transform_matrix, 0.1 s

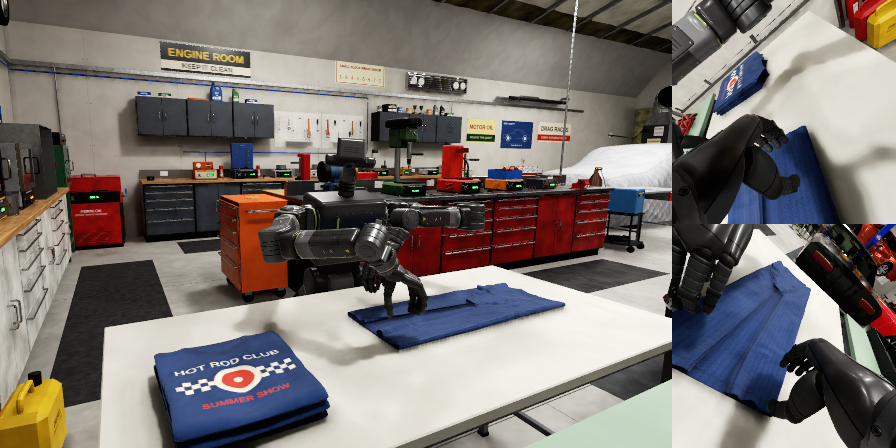R 596 -131 889, -1 0 -100, 0 100 0, 52, tips 15 13 124, 21 80 125, 4 80 125, -13 80 121, -27 83 109. L 398 -80 894, -1 3 -100, -18 98 3, 51, tips 15 -14 124, 21 -80 125, 4 -80 125, -13 -80 122, -28 -83 109. Base. Camera 1440 -761 1287, -88 45 -16, 46 89 1
right matrix: -1.000 0.002 -0.006 0.596 0.002 1.000 0.004 -0.131 0.006 0.004 -1.000 0.889; gripper: 0.052; thumb: 0.015 0.013 0.124; index: 0.021 0.080 0.125; middle: 0.004 0.080 0.125; ring: -0.013 0.080 0.121; little: -0.027 0.083 0.109
left matrix: -0.983 -0.182 -0.006 0.398 -0.182 0.983 0.033 -0.080 0.000 0.034 -0.999 0.894; gripper: 0.051; thumb: 0.015 -0.014 0.124; index: 0.021 -0.080 0.125; middle: 0.004 -0.080 0.125; ring: -0.013 -0.080 0.122; little: -0.028 -0.083 0.109
base: 0.000 0.000 0.000

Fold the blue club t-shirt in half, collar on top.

right matrix: -1.000 0.002 -0.005 0.596 0.002 1.000 0.003 -0.130 0.005 0.003 -1.000 0.880; ring: -0.012 0.081 0.121
left matrix: -0.993 -0.118 -0.004 0.400 -0.118 0.993 0.021 -0.095 0.001 0.021 -1.000 0.884; ring: -0.013 -0.081 0.122
